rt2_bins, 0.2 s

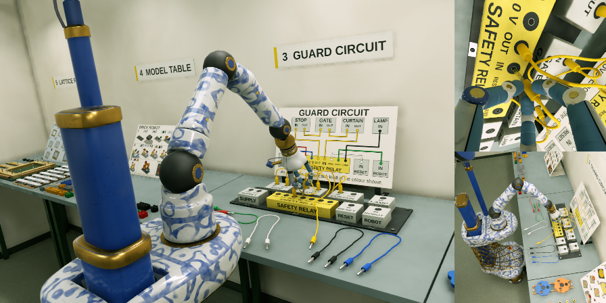R 624 -26 846, 41 -6 -91, 90 -12 41, 13, tips 0 -18 146, 12 3 147, -13 3 146. Base. Camera -553 -697 1322, 73 64 -24, 63 -77 -12

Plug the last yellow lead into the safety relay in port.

0 128 128 124 128 128 128 255 128 128 128 128 128 128 128 128 128 128 128 128
